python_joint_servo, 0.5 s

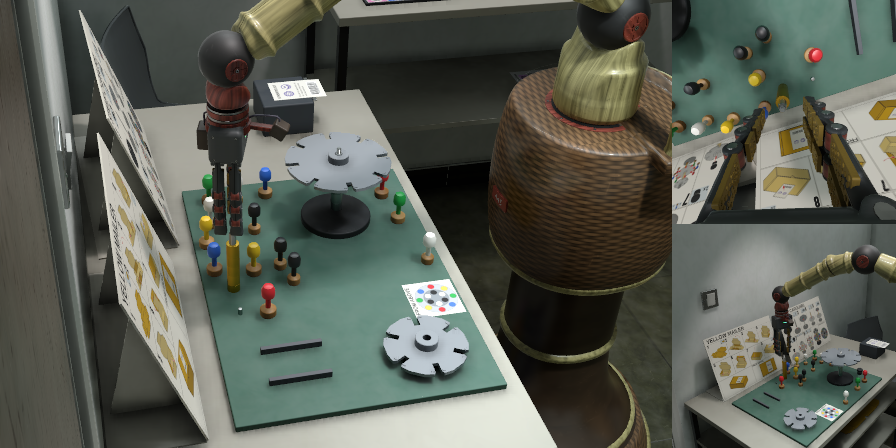R joints -10 42 20 59 0 60 30, 769 130 175, 0 0 -100, 35 94 0, 47. Torso joints 260. Base. Camera 1055 1434 1146, -27 -76 -60, -95 31 4
arm.servo_j([-0.172, 0.729, 0.342, 1.023, 0.004, 1.045, 0.526])
arm.gripper.move(0.047)
torso.move(0.260)
base.move(0.000, 0.000, 0.000)

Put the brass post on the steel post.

arm.servo_j([-0.171, 0.793, 0.379, 1.014, 0.003, 0.954, 0.517])
